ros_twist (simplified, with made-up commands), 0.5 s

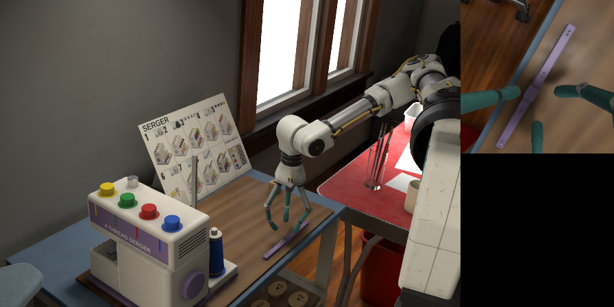R 380 -398 847, -1 -1 -100, 97 -23 -1, 50, tips 0 -31 200, 27 16 200, -27 16 200. Base. Camera 67 786 1668, 35 -83 -44, -91 -41 4

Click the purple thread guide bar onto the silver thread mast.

twist: {linear: {x: -0.004, y: -0.003, z: -0.022}, angular: {x: 0.00, y: 0.00, z: 0.00}}
gripper: {position: 0.050}
thumb: {thumb_x: 0.000, thumb_y: 0.000, thumb_z: 0.000}
index: {index_x: 0.000, index_y: 0.000, index_z: 0.000}
middle: {middle_x: 0.000, middle_y: 0.000, middle_z: 0.000}
cmd_vel: {linear: {x: 0.000, y: 0.000}, angular: {z: 0.000}}
